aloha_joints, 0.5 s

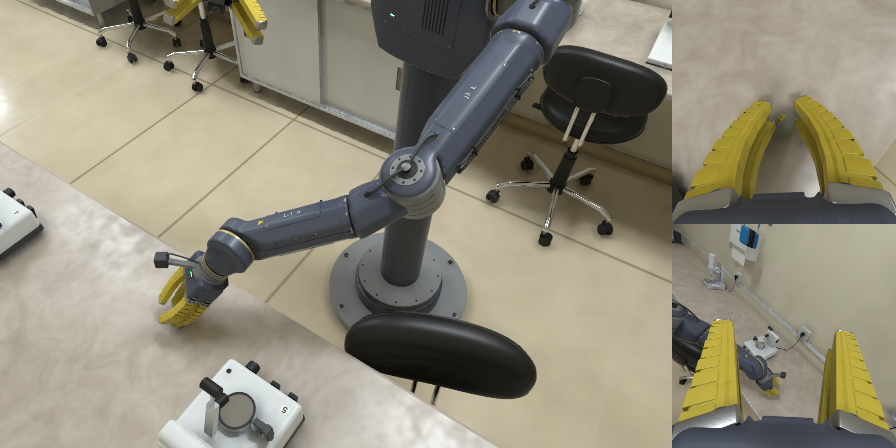R joints 79 59 -67 140 43 -45 -123, 541 -111 1303, 70 71 -7, 69 -65 32, 110. L joints 66 4 -94 49 65 -33 -146, 815 -80 797, 56 -41 -72, -58 -81 0, 27. Camera 1006 538 1711, -50 -42 -76, -65 76 0
[1.151, 0.066, -1.636, 0.849, 1.135, -0.578, -2.549, 0.24, 1.377, 1.036, -1.164, 2.451, 0.743, -0.791, -2.153, 1.00]

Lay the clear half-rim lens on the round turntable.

[1.121, 0.020, -1.634, 0.761, 1.078, -0.554, -2.501, 0.23, 1.377, 1.036, -1.164, 2.450, 0.743, -0.789, -2.155, 1.00]
